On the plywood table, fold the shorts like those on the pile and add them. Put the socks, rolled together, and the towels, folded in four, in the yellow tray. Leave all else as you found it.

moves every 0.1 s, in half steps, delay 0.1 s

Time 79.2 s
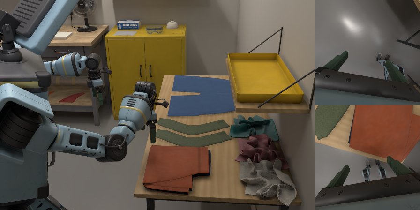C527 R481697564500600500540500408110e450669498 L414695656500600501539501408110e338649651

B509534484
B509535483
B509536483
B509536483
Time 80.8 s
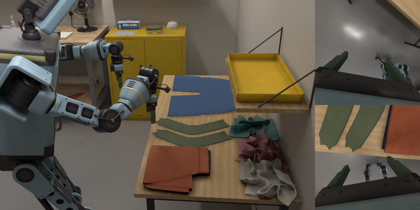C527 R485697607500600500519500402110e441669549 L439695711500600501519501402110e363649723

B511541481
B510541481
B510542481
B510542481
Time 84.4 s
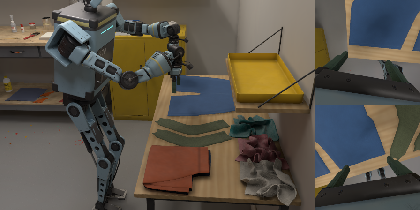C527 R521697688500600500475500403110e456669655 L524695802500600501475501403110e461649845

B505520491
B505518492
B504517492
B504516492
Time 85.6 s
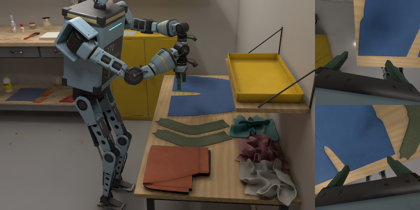C527 R528697697500600500470500405110e462669668 L538695810500600501469501405110e478649857

B501504498
B501503499
hold
hold
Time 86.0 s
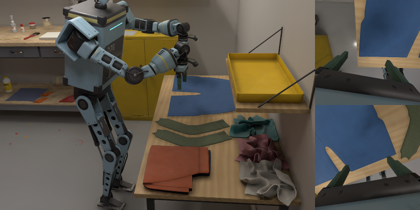C527 R529697698500600500469500405110e462669669 L539695811500600501469501405110e479649858

hold
hold
B500502499
B500507497
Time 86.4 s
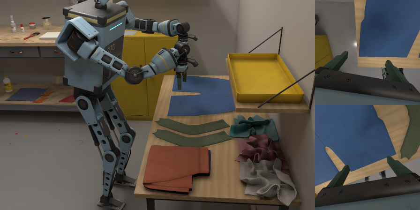C527 R529697698500600500469500405110e462669669 L539695811500600501469501405110e479649858

B500512495
B500517492
B500522490
B500527488
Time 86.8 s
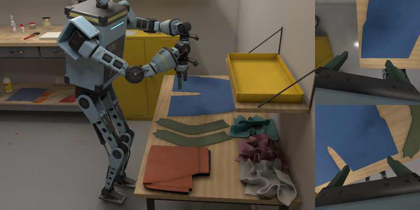C527 R530697701500600500467500406110e463669674 L543695814500600501466501406110e484649863

B501530486
B501533485
B500535484
B500536484
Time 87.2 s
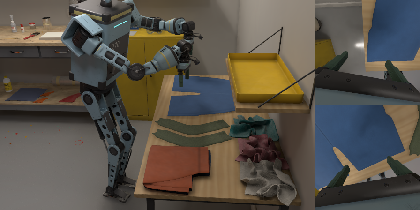C527 R533697710500600500463500407110e465669685 L551695822500600501462501407110e494649873

B500537483
B501536484
B501534484
B501532485
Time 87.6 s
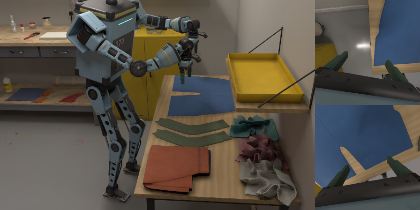C527 R537697718500600500458500409110e468669697 L561695830500600501458501409110e506649883

B500529486
B500526488
B500522490
B500518492
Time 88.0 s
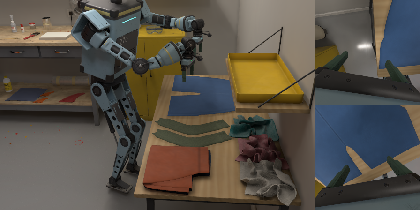C527 R540697725500600500455500411110e470669706 L568695835500600500454501411110e516649890

B500512495
B500506497
hold
B500501500
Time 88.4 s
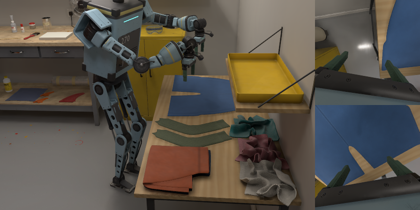C527 R541697726500600500454500411110e471669709 L570695836500600500453501412110e518649893

B500502500
B500503499
B500504498
B500505498
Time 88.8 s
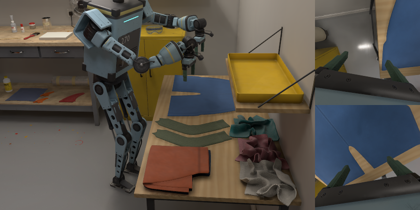C527 R542697727500600500454500411110e471669710 L570695837500600501453501412110e519649893

B500505497
B500506497
B500507497
B500508497
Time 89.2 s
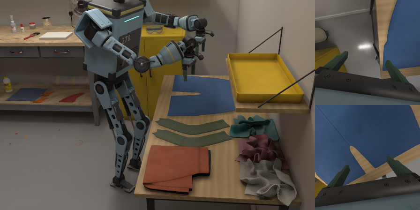C527 R542697728500600500453500412110e472669712 L572695838500600501452501412110e521649895

B500508496
B500509496
B500509496
B500510495
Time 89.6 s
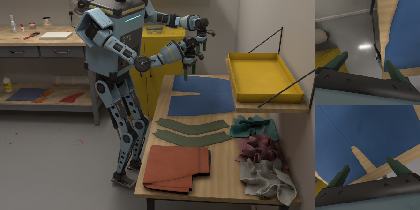C527 R543697730500600500452500412110e473669714 L574695840500600501451501413110e524649897

B500510495
B500510495
B500511495
B500511495
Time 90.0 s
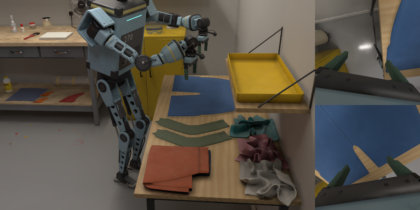C527 R545697732500600500451500413110e474669718 L577695841500600501450501413110e528649900

B500511495
B500511495
B500510495
B500510496
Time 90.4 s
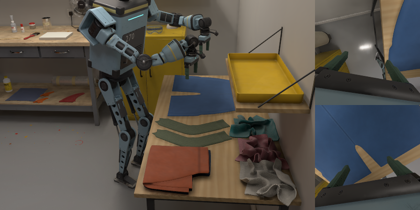C527 R546697735500600500449500414110e475669721 L581695843500600501449501414110e532649902

B500510496
B500510496
B500509496
B500509496
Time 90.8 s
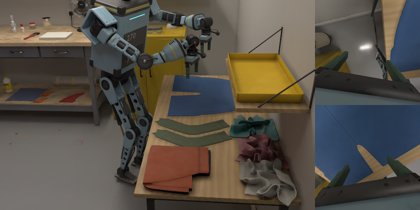C527 R548697737500600500448500414110e476669724 L583695845500600501448501415110e536649905

B500508496
B500508496
B500507497
B500506497
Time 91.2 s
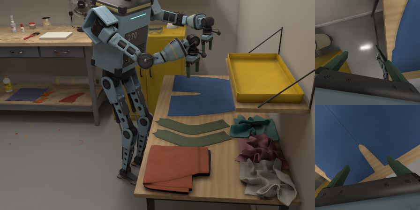C527 R549697739500600500447500415110e477669727 L586695847500600501447501415110e539649907

B500505497
B500504498
B500504499
hold
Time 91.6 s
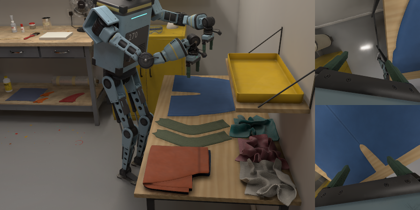C527 R549697740500600500447500415110e478669728 L587695847500600501446501416110e540649908

B500502499
hold
hold
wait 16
R496500517499488496494e494504493 L518502480497498495493
